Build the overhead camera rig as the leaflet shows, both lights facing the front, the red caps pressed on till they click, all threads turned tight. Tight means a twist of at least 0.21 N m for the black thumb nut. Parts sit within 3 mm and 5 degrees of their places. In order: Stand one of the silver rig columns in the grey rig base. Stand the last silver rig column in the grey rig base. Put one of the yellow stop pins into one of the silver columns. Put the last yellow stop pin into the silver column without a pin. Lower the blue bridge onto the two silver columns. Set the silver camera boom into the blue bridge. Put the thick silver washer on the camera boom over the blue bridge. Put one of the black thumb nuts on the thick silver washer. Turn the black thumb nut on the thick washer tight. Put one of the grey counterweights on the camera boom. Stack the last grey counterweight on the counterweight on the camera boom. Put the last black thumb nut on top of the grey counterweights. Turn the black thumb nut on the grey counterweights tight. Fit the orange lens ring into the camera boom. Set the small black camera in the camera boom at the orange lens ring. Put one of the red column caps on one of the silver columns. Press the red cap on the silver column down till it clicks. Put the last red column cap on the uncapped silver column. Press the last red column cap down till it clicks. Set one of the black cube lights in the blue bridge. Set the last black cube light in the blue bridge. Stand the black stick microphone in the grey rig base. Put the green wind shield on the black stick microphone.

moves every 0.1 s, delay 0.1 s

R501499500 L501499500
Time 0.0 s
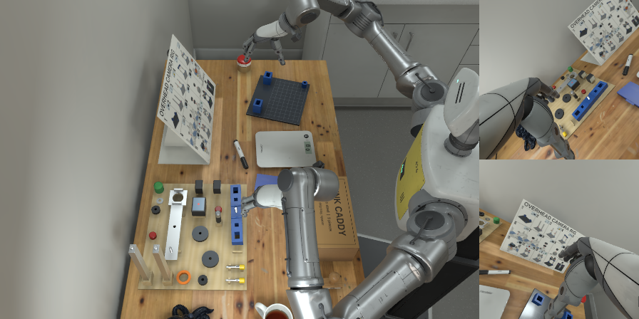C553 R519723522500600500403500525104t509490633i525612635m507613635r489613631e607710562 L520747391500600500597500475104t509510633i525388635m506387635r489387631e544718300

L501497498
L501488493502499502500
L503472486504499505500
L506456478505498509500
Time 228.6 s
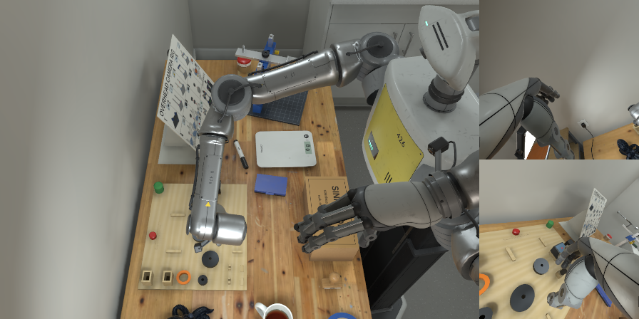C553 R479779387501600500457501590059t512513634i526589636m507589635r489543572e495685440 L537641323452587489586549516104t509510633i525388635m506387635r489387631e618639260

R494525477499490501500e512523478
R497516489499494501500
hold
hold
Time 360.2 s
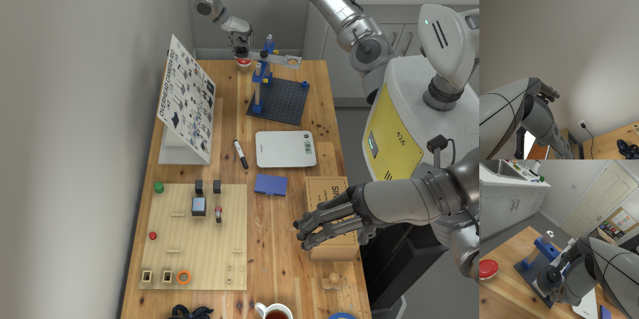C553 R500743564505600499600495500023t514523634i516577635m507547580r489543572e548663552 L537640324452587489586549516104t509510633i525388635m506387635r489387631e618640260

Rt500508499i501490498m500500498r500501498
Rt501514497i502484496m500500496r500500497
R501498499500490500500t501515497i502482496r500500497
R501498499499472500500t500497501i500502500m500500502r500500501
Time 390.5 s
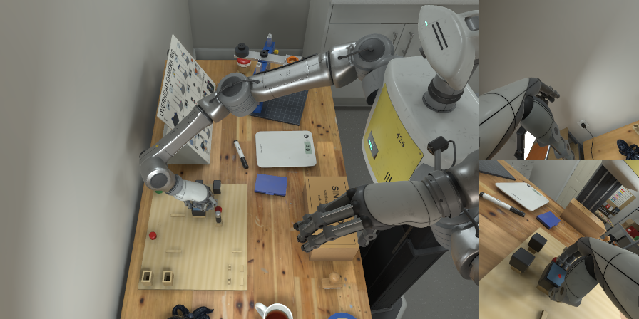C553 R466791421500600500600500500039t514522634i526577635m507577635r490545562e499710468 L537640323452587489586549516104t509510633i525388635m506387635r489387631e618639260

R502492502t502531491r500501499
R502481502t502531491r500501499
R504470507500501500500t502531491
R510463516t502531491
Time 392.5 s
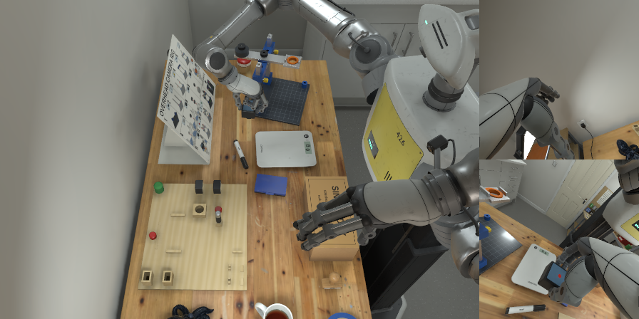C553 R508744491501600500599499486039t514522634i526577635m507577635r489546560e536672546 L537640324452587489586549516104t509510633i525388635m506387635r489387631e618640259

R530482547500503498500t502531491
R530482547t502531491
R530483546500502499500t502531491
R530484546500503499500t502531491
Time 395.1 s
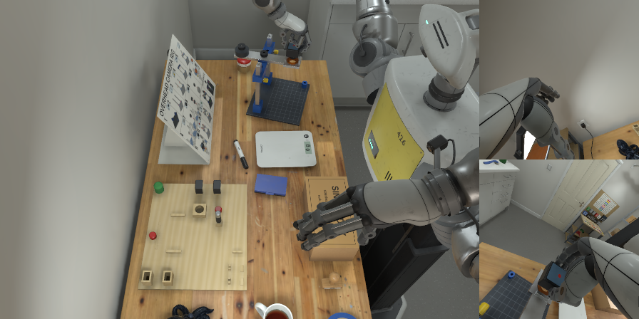C553 R548734553504600499596496474039t514522634i527577635m507577635r489546560e586635552 L537640324452587489586549516104t509510633i525388635m506387635r489387631e618640260

R501502498t502532491
R501504498t502532491
R501504498t502532491
R501504498t502532491
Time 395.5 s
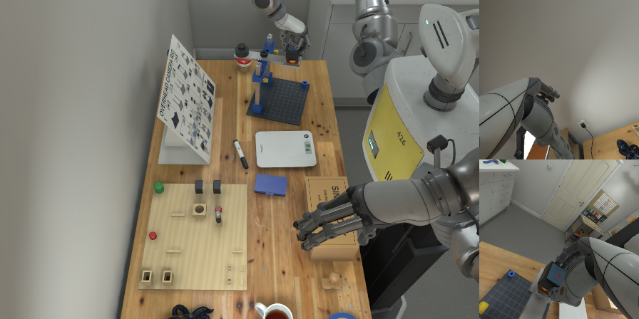C553 R548736553504600499596496474039t514522634i527577635m507577635r489546560e585635552 L537640324452587489586549516104t509510633i525388635m506387635r489387631e618640260

R502503498t502532491
R502503499t502532491
R502504499t502532491
R502504499t502532491
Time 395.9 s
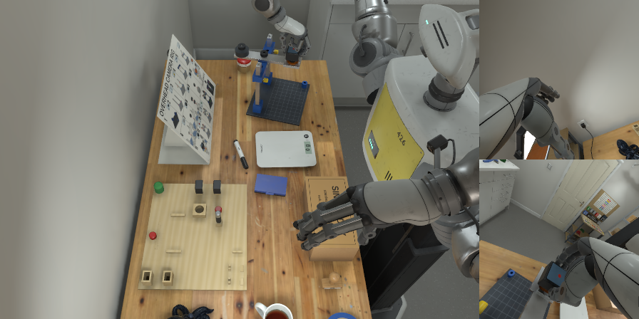C553 R548738553504600499596496474039t514522634i527577635m507577635r489546560e584636553 L537640324452587489586549516104t509510633i525388635m506387635r489387631e618640260

R502504499t502532491
R501504499t502532491
R501504500t502532491
R502504500t502532491
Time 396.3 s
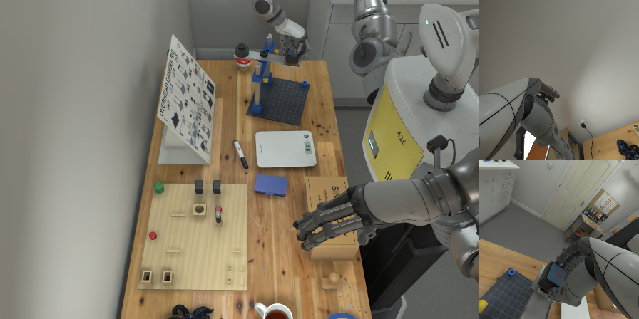C553 R548741553504600499596496474039t514522634i527577635m507577635r489546560e583637553 L537640324452587489586549516104t509510633i525388635m506387635r489387631e618640260

R502503499t502532491
R502503499t502532491
R501504499t502532491
Rt502532491
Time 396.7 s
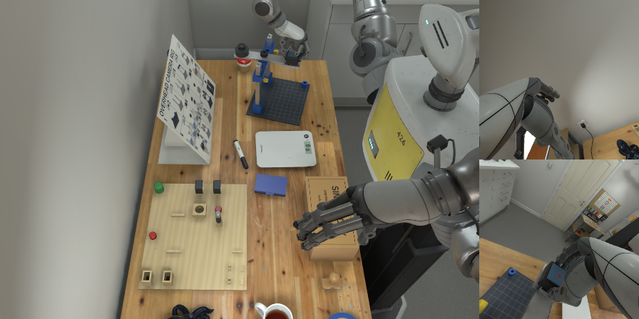C553 R548743553504600499596496474039t514522634i527577635m507577635r489546560e582638553 L537640324452587489586549516104t509510633i525388635m506387635r489387631e618640260

Rt502531491i497484496
R501500500t502531491
Rt502532491
Rt502527493i498486497m499486496
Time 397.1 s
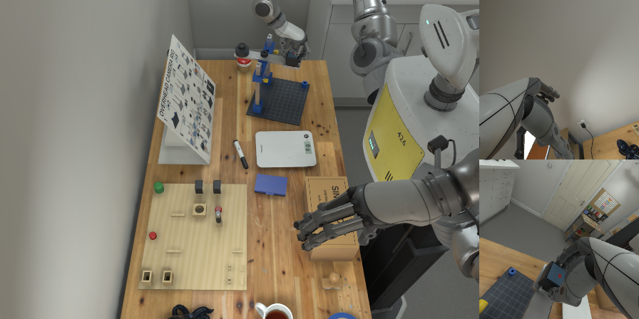C553 R548743553504600499596496474039t514522634i526577635m507577635r489546560e582638554 L537640324452587489586549516104t509510633i525388635m506387635r489387631e618640260

Rt501512498i499494499m500494498
Rt500499500i501500500m501500500
Rm500501500
Rt500499500i500501500
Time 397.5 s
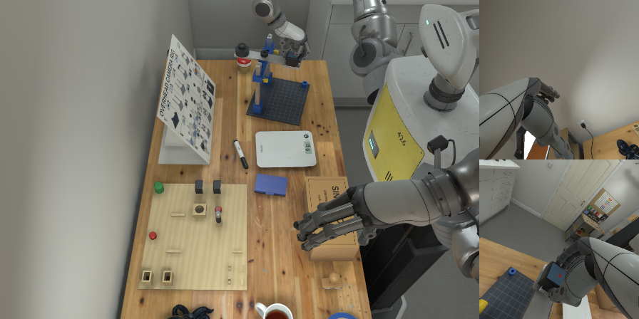C553 R548743553503600499596496474042t514520634i526578636m508579636r489546560e582638553 L537640324452587489586549516104t509510633i525388635m506387635r489387631e618640260

Rm500501500
Rt500498500i499502500m500502500
R501500499t499495500i500506500m500506500r500499502
Rt499494500i500507500m499506500r500499506
Rt500497500i500505500r500497507
Ri499501500r500498507
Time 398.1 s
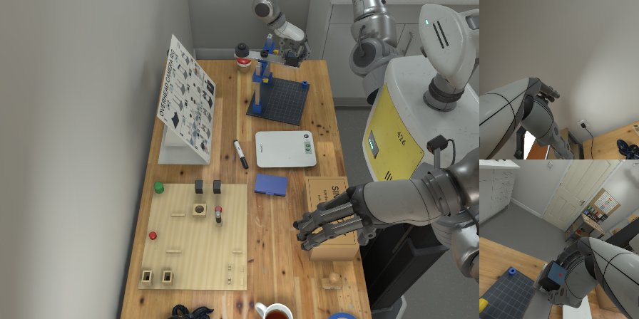C553 R548743553504600499596496474052t513516634i526584636m507584636r489545562e582638554 L537640324452587489586549516104t509510633i525388635m506387635r489387631e618640260

Rt500501500r500499505
R501498499t500501500r500500504
R500489498t500501500m500499500
R498478496
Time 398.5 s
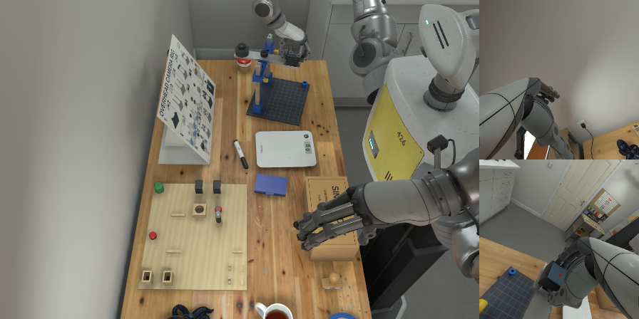C553 R548743553504600499596496474054t513515634i525585636m507586636r489543570e582638554 L537640324452587489586549516104t509510633i525388635m506387635r489387631e618640260

R491474487500494500500
R483476476500487500500
R475481468500482500500
R471485463500481500500
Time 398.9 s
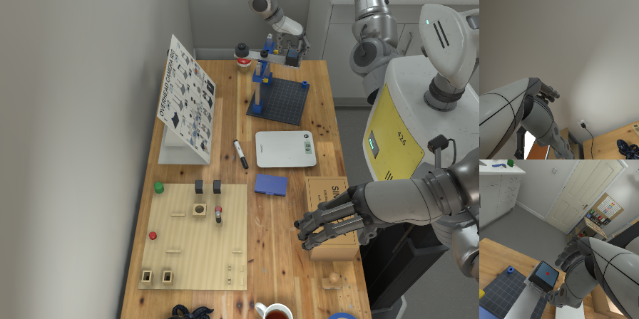C553 R544734548503600500598497482053t513516634i525585636m507585636r489543571e583636553 L537640324452587488586549516104t509510633i525388635m506387635r489387631e618639260

R470490461500481500500
R470493460500480500500
R470497460500480500500
R471500460500481500500
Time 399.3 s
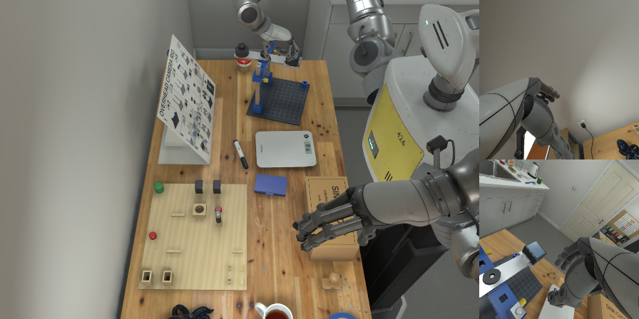C553 R531729532503600501599497511053t513516634i525585636m507585636r489543571e573645555 L537640324452587489586549516104t509510633i525388635m506387635r489387631e618640260

R471503460499481500500e454529495
R471506460499481500500
R471509460500481501500
R471511460500481501500e450524481
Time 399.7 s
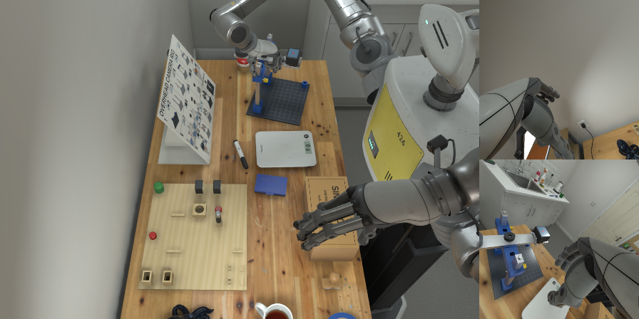C553 R518730515503600501592497539053t513516634i525585636m507585636r489543571e553657553 L537640324452587488586549516104t509510633i525388635m506387635r489387631e618639260

R472512461500481501500e450512475 Le499500500
R472514462500480501500e451503469
R473515463499480501500e454498466 Le501500501
R474516463499481501500e456495463
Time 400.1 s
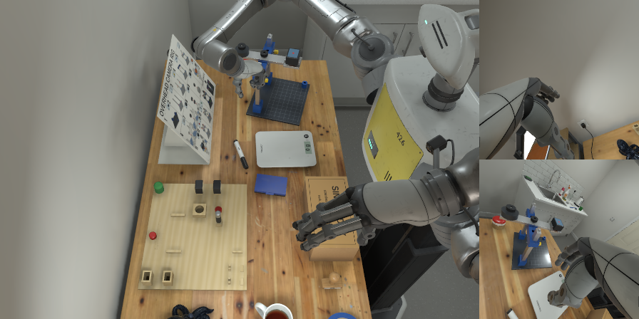C553 R505736498502600502577497563053t513516634i525585636m507585636r489543571e532664542 L536641324452587488586549516104t509510633i525388635m506387635r489387631e619639260

R473517463499481501500e459492461
R473518464500481501500e460492456
R473519465500481501500e465497458 L502499500
R474520465499481501500e470504460
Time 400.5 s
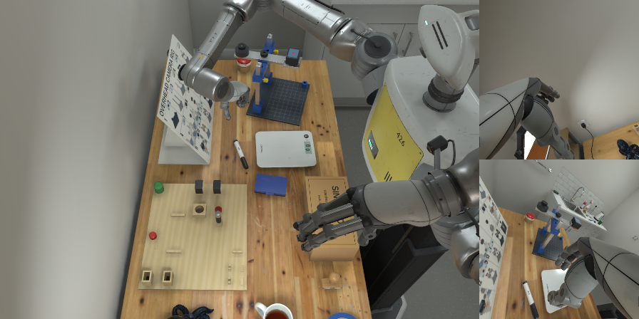C553 R493744482502600502556497583053t513516634i525585636m507585636r489543571e514661525 L537640323452587488586549516104t509510633i525388635m506387635r489387631e618640259

R475520465499481501500e474512463
R474520465499481501500e476515462
R474521465499480501500
R474522465499480501500
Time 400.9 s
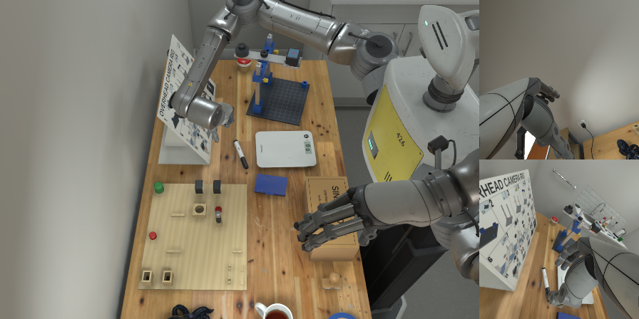C553 R481753467501600502531497595053t513516634i525585636m507585636r489543571e503664509 L537640323452587489586549516104t509510633i525388635m506387635r489387631e618640259

R474522466499481501500
R474522466499481501500
R474522466499481501500
R475522466499481501500
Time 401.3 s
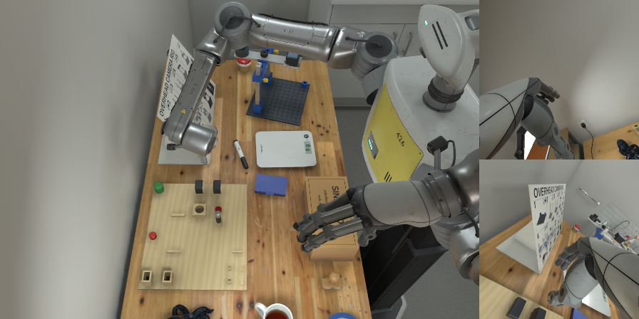C553 R469762452501600502502498600053t513516634i525585636m507585636r489543571e496670492 L537640323452587489586549516104t509510633i525388635m506387635r489387631e618640259

R475522466499481501500
R474521465498480501500
R473520466498480501500
R473520466499481501500
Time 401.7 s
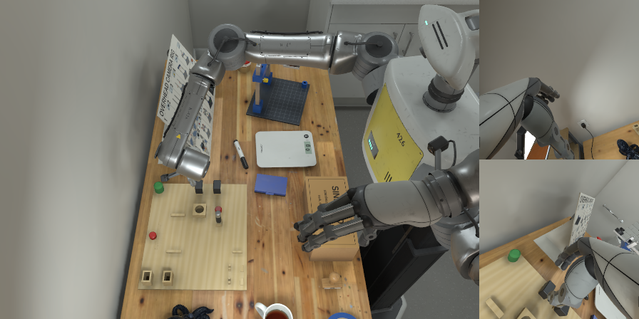C553 R458772436501600502474498596053t513516634i525585636m507585636r489543571e492676477 L537640323452587489586549516104t509510633i525388635m506387635r489387631e618640259

R474520465499481501500
R473519465498481501500
R472517465498481501500
R472515465499481501500
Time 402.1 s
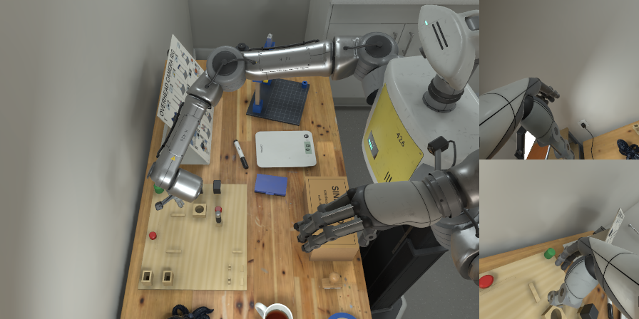C553 R445780421501600501447499585053t513516634i525585636m507585636r489543571e492683463 L537640323452587489586549516104t509510633i525388635m506387635r489387631e618640259

R472514464499480501500
R472512465498481501500
R477509470498484501500
R483506478498488502500
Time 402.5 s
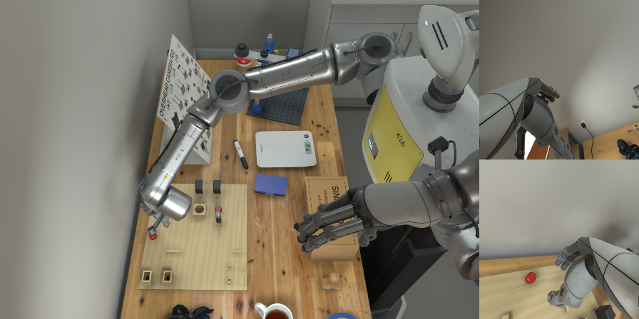C553 R433786404501600501425500567053t513516634i525585636m507585636r489543571e494690448 L537640323452587489586549516104t509510633i525388635m506387635r489387631e618639259

R490503489498493502500
hold
hold
hold
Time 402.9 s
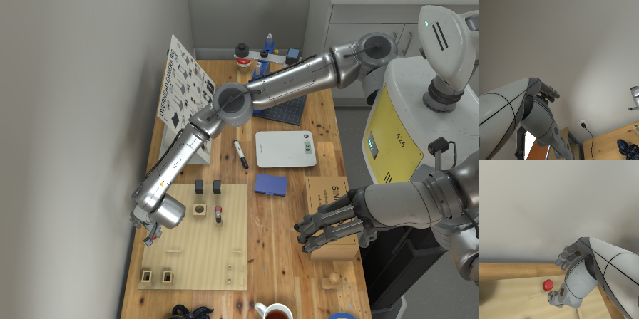C553 R428788398500600501418500557053t513516634i525585636m507585636r489543571e496693443 L537640323452587489586549516104t509510633i525388635m506387635r489387631e618639260

R501499502500500500500
R501499501
R501502501t500503500i500497500m500496500
R502508502t501505500i500495499m500494499
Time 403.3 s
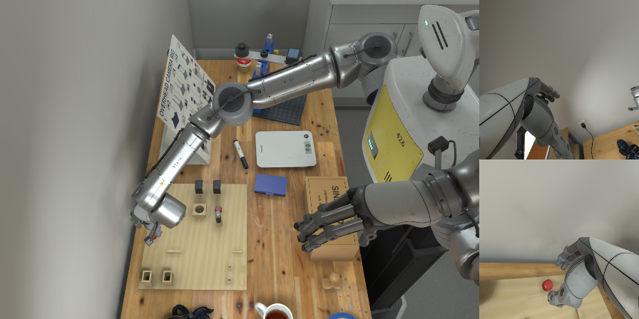C553 R428788398500600500418500557053t513516634i525585636m507585636r489543571e496693443 L537640323452587489586549516104t509510633i525388635m506387635r489387631e618639259

R503513503i500494499
R503515503t501504500i500495500m500494500
R502514503t501504500i500496500
R502513502i500496500m500496500
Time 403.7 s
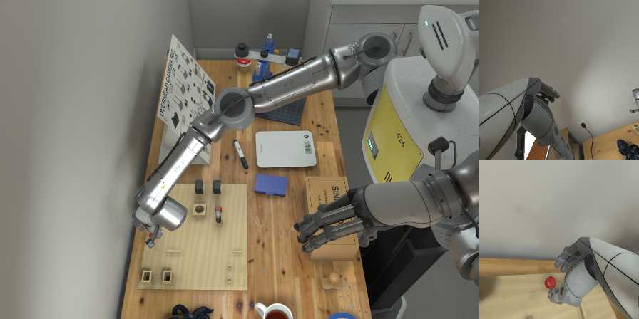C553 R428793398500600500418500557042t514521634i525579635m507579635r489543571e497697441 L537640323452587489586549516104t509510633i525388635m506387635r489387631e618639259

R502511502t501504500i500496500m500495500
R501507501t501504500i500496500m500495500
R501505501t501504500i500496500m500495500
Rt501504500i500496500m500495500
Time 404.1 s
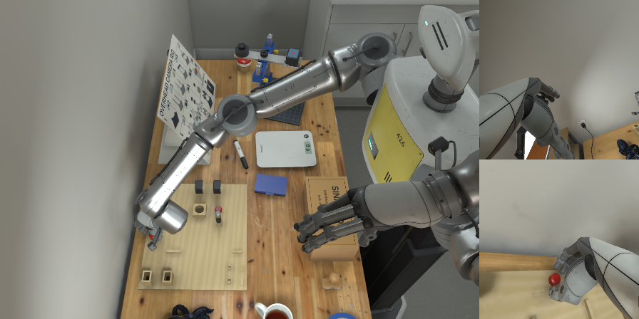C553 R428798398500600500418500557032t514525634i525574635m507573635r489543571e499701439 L537640323452587489586549516104t509510633i525388635m506387635r489387631e618639259

Rt500499500i500496500m500495500
Rt500499500i500496500m500495500
Ri500496500m500495500
Ri500496500m500495500
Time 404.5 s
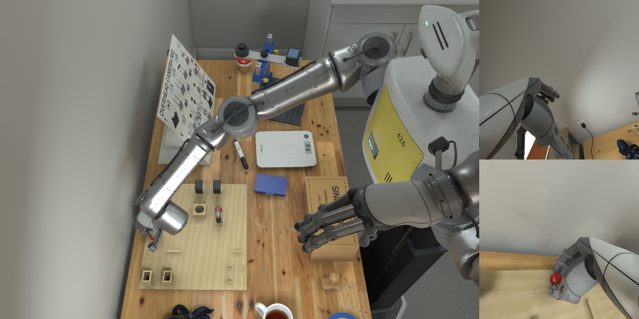C553 R428799398500600500418500557026t515526634i525569635m507567636r489543571e500702439 L537640323452587489586549516104t509510633i525388635m506387635r489387631e618639259

Ri500496500m500495500
Ri500496500m500494500
Ri500496500m500494499
Ri500496500m500494499
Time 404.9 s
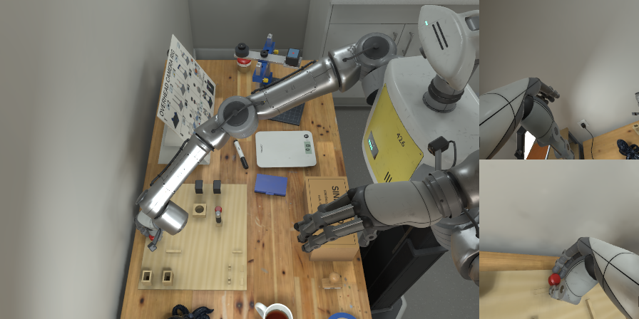C553 R428799399500600500418500557021t514525634i525565635m507561636r489543571e500702439 L537640323452587489586549516104t509510633i525388635m506387635r489387631e618639259

Ri500495500m500498499
Rt500504500i500499500
Rt501514497i499496498m500495497r500500498
Rt502522494i498492496m499491495r500500497
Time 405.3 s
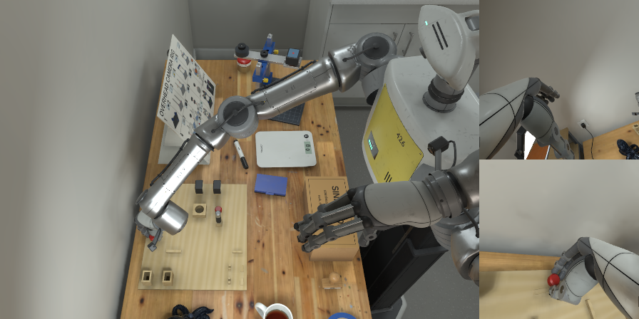C553 R428799399500600500418500557019t514525634i525561636m507558635r489543571e500702439 L537640323452587489586549516104t509510633i525388635m506387635r489387631e618639259

Rt502523494i498490496m499489495r500500497
Rt502525493i498489496m499490495r500500497
Rt502524493r500500497
Rt502525493r500500497
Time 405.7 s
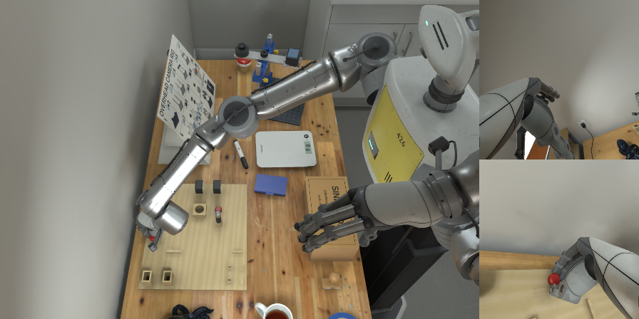C553 R428799398500600500418500557015t515528634i525561635m506555634r489543568e500702439 L537640323452587489586549516104t509510633i525388635m506387635r489387631e618639259

Rt502524493r500501497
Rt502524492r500501497
R501490503t502524492r500501497
R502479505t502524492m499492496r500501497
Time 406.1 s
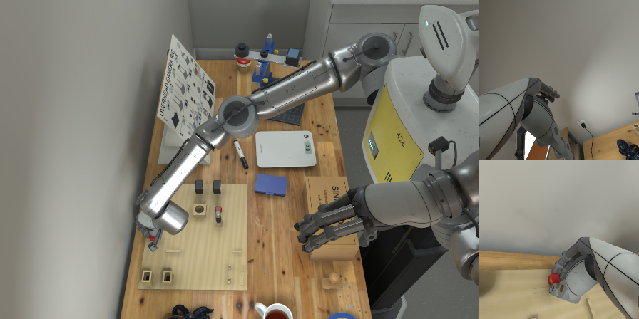C553 R428799398500600500418500557014t515528634i525561635m506555634r489544564e500702439 L537640323452587489586549516104t509510633i525388635m506387635r489387631e618639259

R510474517t501522493i498488495
R521476532t501522494r500501498
R527478543t501521494i497486495r500502499
R528478546t500521493
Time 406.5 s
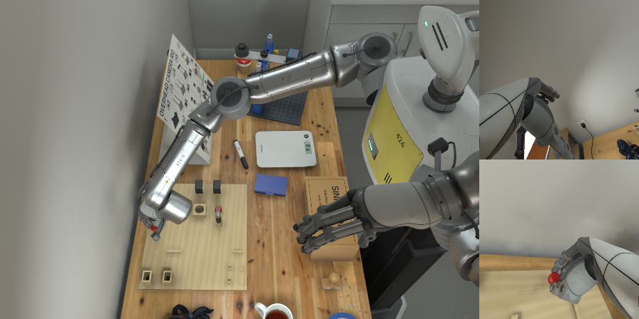C553 R432790405499600500418499557012t515530633i526563635m506555634r489545561e494691451 L537641323452587489586549516104t509510633i525388635m506387635r489387631e618639259

R527478546t500521493
R527477544500501498500t500521493i497486494
R527477543t500521494
R527476544t500521494m501493497
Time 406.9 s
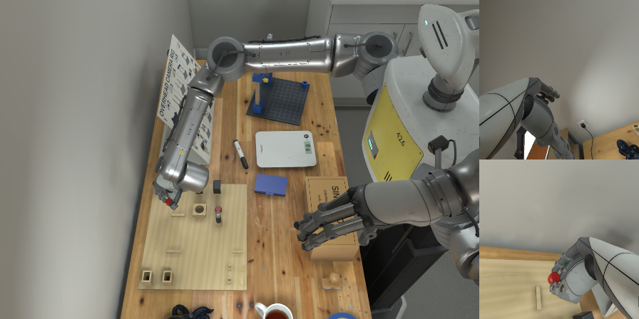C553 R443781424499600499418499557012t515530633i525563636m505555634r489547560e492677473 L537640323452587489586549516104t509510633i525388635m506387635r489387631e618640259

R527475545t500521493
R527475544t500521493
R527475544t500521493m499494496
R527475544t499521494
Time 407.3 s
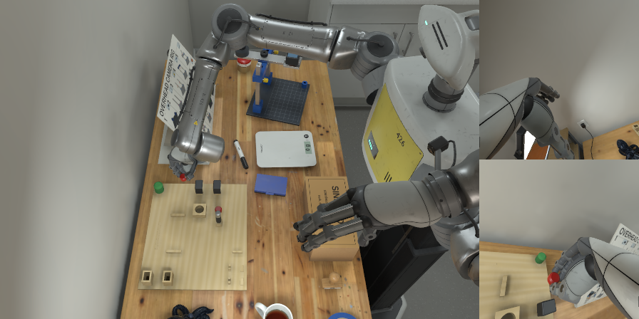C553 R454771442499600499418500557013t515530634i525563635m507555635r489547560e496666491 L537640323452587489586549516104t509510633i525388635m506387635r489387631e617640259

R527475543t499521493
R527475543t499521494
R526475543500500498500t499521494
R527476544t499521494
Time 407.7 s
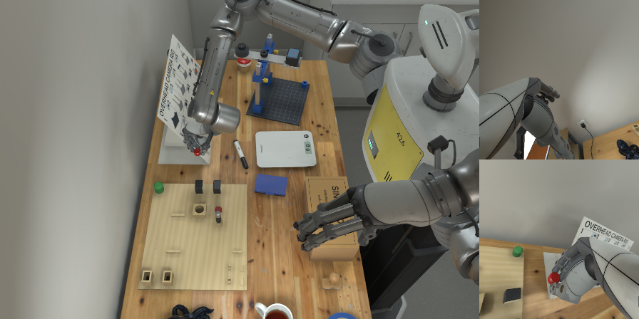C553 R465760459499600499418500557013t515530633i525563635m506555634r489547560e505655510 L537640323452587489586549516104t509510633i525388635m506387635r489387631e617640259

R527476544t499521494
R527476544t499521493
R527477543t499521493
R528478544t498521493m500494497
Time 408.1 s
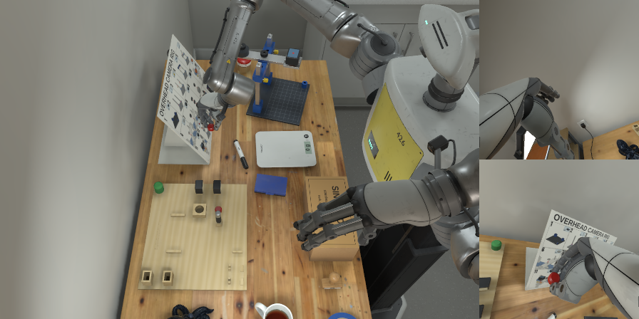C553 R476750478500600499418501557013t515530634i525563635m506555634r489547560e521647528 L537640324452587489586549516104t509510633i525388635m506387635r489387631e617640259

R527479543t498521493
R527480544t498521493
R528481544t498521494
R529482545t498521494
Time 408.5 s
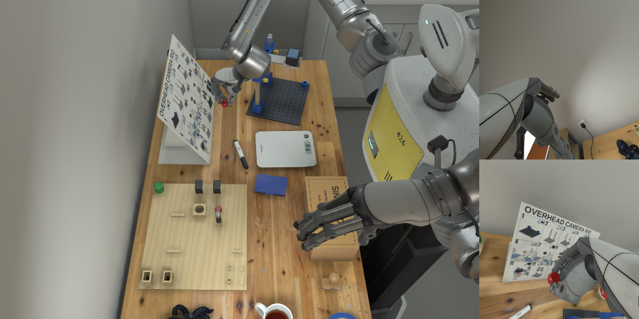C553 R487741496501600499418501557013t515530633i525563635m507555634r489547560e545643545 L537640324452587489586549516104t509510633i525388635m506387635r489387631e617640259

R529484544t498521494
R528486545t498521493
R528489545t498521493e575517512
R529491546t497521493
